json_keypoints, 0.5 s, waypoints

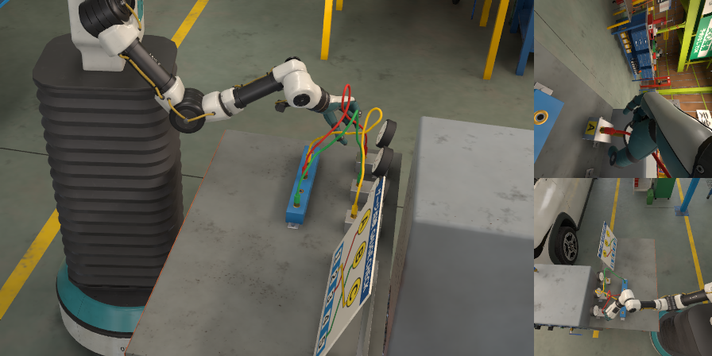R 658 -206 107, 56 -25 -79, 49 87 6, 43, tips 15 7 121, 15 86 123, 6 43 74, -10 40 68, -21 39 59. Base. Camera 412 -1885 1214, 1 80 -60, 100 1 3
{"arm": {"points": [591.1, -175.4, 202.2, 642.5, -233.3, 105.3, 673.2, -178.5, 109.3], "thumb": [15.4, 6.8, 121.1], "index": [15.2, 86.2, 122.8], "middle": [6.5, 43.2, 74.2], "ring": [-10.0, 40.3, 67.8], "little": [-21.2, 39.0, 59.4]}, "base": [0.0, 0.0, 0.000]}

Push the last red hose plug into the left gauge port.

{"arm": {"points": [472.3, -214.3, 232.8, 514.6, -257.7, 123.9, 541.4, -196.2, 130.7], "thumb": [15.6, 3.8, 123.5], "index": [14.9, 89.3, 123.7], "middle": [6.5, 43.2, 74.3], "ring": [-10.0, 40.4, 65.8], "little": [-20.9, 39.0, 59.4]}, "base": [-0.4, -0.1, 0.000]}
